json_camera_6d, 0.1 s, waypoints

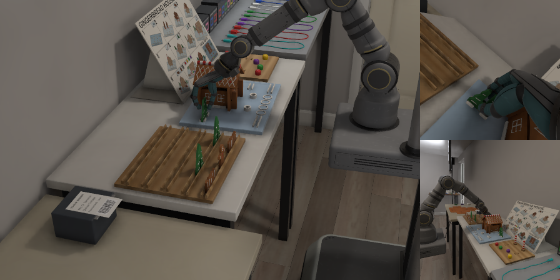R -18 -105 1827, -4 95 32, -98 -10 15, 18, tips 12 24 105, 17 54 106, 4 55 106. Base. Camera 1734, -2 -86 -51
{"arm": {"position": [-0.018, -0.105, 1.827], "rotation": [-0.177, 0.308, -0.935, -0.983, -0.097, 0.155], "gripper": 0.018, "thumb": [0.012, 0.024, 0.105], "index": [0.017, 0.054, 0.106], "middle": [0.004, 0.055, 0.106]}, "base": [0.000, 0.000, 0.000]}

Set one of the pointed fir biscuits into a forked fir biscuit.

{"arm": {"position": [-0.017, -0.142, 1.801], "rotation": [-0.178, 0.308, -0.935, -0.983, -0.096, 0.155], "gripper": 0.019, "thumb": [0.013, 0.024, 0.105], "index": [0.017, 0.055, 0.106], "middle": [0.004, 0.055, 0.106]}, "base": [0.000, 0.000, 0.000]}
